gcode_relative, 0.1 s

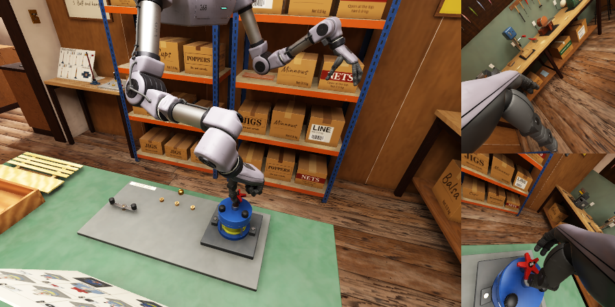R 450 -350 148, 0 0 -100, 39 92 0, 48, tips 12 17 124, 23 79 125, 5 79 125, -11 40 66, -27 38 59. L 531 326 354, 0 0 -100, -100 0 0, 96, tips 15 12 123, 26 -105 124, 5 -106 125, -16 -106 122, -40 -102 103. Base. Camera 679 -793 612, -45 71 -55, 83 55 4

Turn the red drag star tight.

T1 G91 G1 X-5.8 Y5.0 Z-0.2 A0.0 B0.0 C0.0 S51.9
T1 M100 (thumb) 1.1 -0.9 -0.1
